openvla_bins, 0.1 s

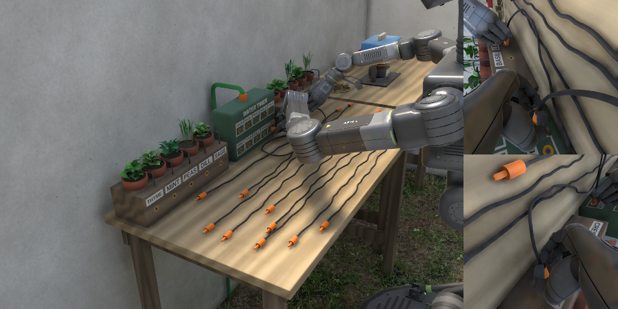R 322 -192 1909, -40 42 82, -48 67 -58, 0, tips 18 36 107, 19 55 109, 6 44 74, -10 40 66, -21 39 59. L 171 -85 1715, -54 55 64, -58 31 -75, 0, tips 18 -34 106, 19 -55 108, 6 -43 74, -10 -40 66, -21 -39 59. Base. Camera 1524, -6 -89 -44

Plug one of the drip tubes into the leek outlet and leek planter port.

127 128 129 128 128 128 0 128 129 127 128 125 126 128 128 128 128 128 127 128 128 127 126 128 129 128 128 128 0 128 126 127 129 130 127 128 128 127 128 128 127 128 128 127 128 128 128
